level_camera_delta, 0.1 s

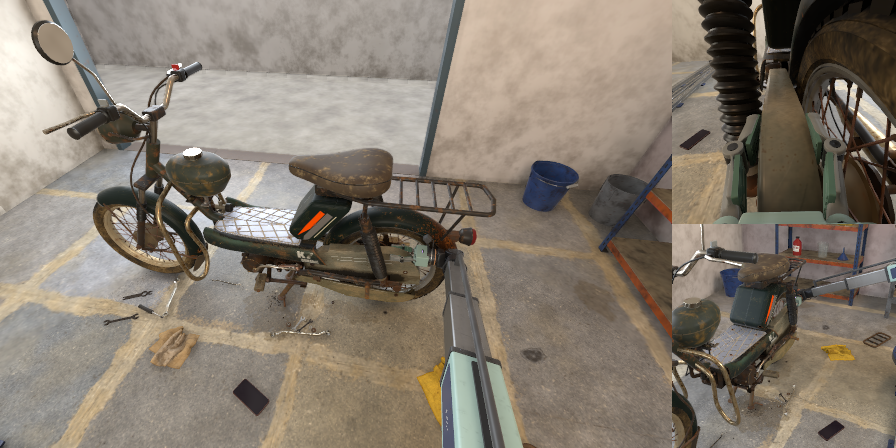R 235 912 869, -97 7 23, 23 0 97, 46. Base. Head 3 41. Camera 1357, 0 66 75, 100 0 0

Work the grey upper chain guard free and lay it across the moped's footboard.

R494481502501504501491 B500500500
